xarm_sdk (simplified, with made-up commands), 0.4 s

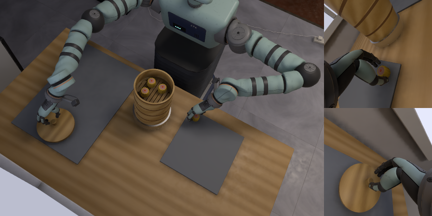R 800 -244 889, 0 1 -100, 93 -37 0, 28, tips 12 19 104, 18 60 106, 4 59 105. L 460 228 841, 0 0 -100, -82 57 0, 42, tips 13 -12 104, 18 -67 105, 3 -67 105. Base. Camera 1006 289 1916, -41 -17 -89, -50 86 7
right.set_servo_cartesian([800.1, -243.6, 889.4, -179.9, -0.4, 68.1])
right.set_gripper_position(298)
right.move_thumb(12.5, 18.7, 104.2)
right.move_index(17.6, 59.6, 105.6)
right.move_middle(3.8, 59.5, 105.0)
left.set_servo_cartesian([459.9, 228.5, 841.1, 179.9, -0.2, -124.9])
left.set_gripper_position(442)
left.move_thumb(12.6, -12.3, 104.1)
left.move_index(17.8, -66.6, 105.1)
left.move_middle(2.9, -67.0, 105.1)
base.move(0.0, 0.0, 0.0)

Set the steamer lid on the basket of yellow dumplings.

right.set_servo_cartesian([800.3, -243.6, 889.3, -179.8, -0.4, 68.1])
right.set_gripper_position(300)
right.move_thumb(12.5, 18.8, 104.2)
right.move_middle(3.8, 59.6, 105.1)
left.set_servo_cartesian([459.9, 228.9, 822.9, 180.0, -0.1, -125.0])
left.set_gripper_position(463)
left.move_thumb(12.7, -11.1, 104.1)
left.move_index(18.2, -67.6, 105.1)
left.move_middle(3.0, -67.9, 105.1)
base.move(0.2, -0.1, 0.0)
